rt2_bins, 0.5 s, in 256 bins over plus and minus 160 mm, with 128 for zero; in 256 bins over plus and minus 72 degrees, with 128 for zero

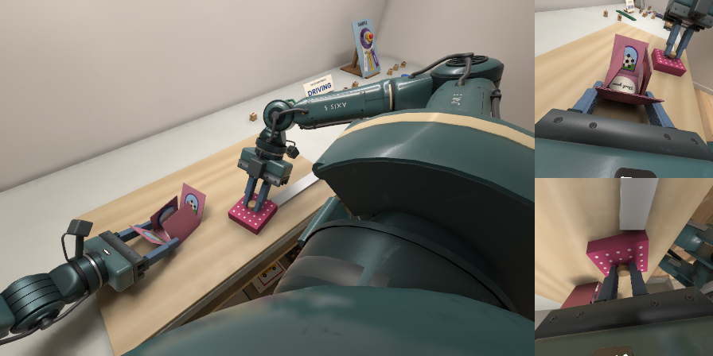R 313 -327 53, -1 50 -86, -100 -3 -1, 21. L 429 -150 37, 5 -92 -38, -100 -6 2, 72. Base. Head -54 45. Camera 78 -66 483, 42 -57 -70, -80 -59 0

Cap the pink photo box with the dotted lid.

0 137 134 176 130 128 128 219 130 122 127 152 129 128 99 128 128 128 128 128
